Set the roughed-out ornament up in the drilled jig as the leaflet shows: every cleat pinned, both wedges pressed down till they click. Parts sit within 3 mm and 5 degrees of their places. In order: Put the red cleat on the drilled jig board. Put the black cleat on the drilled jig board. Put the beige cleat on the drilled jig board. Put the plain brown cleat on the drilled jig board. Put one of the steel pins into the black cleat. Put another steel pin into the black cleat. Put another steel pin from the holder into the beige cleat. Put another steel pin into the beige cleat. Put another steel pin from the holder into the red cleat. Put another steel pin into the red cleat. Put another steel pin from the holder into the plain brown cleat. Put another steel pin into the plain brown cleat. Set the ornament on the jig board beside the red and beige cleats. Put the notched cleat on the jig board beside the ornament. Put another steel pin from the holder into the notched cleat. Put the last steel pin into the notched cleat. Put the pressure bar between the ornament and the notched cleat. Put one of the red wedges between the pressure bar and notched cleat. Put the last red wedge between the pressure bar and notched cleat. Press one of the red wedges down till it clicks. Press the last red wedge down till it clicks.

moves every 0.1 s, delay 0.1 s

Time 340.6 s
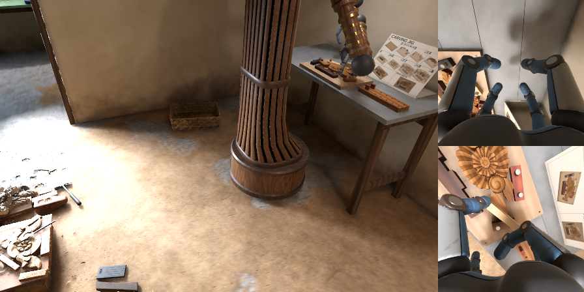C535 R713671720523596519563500422126t500431678i474500613m500576679r360500661e675633607 L738667820500600500539500592067t500543679i543500679m500456679r456500679e646580866

R464493539500512500500
R464495538500512500500
R466500536500512500500
R470507532500510500500
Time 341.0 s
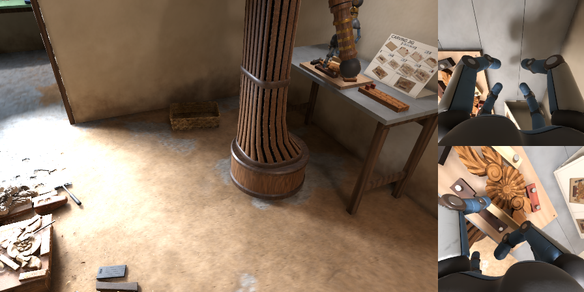C535 R697669738525596514547501412126t500431678i474500613m500577679r360500661e670645631 L738667820500600500539500592067t500543679i543500679m500456679r456500679e646580866

R478519523500507500500
R486526514500505499500
R494524505
R498518499
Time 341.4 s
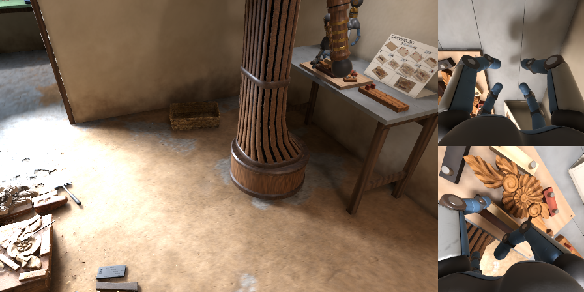C535 R689678747527596511537500407126t500431678i474500613m500577679r360500661e665650643 L738667820500600500539500592067t500543679i543500679m500456679r456500679e646580866

R500509498
hold
R500499499
hold
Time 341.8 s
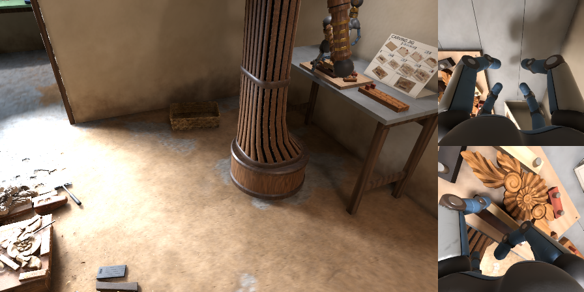C535 R689681747527596511538500407126t500431678i474500613m500577679r360500661e666649641 L738667820500600500539500592067t500543679i543500679m500456679r456500679e646580866

hold
hold
R500500498
R501500497
hold
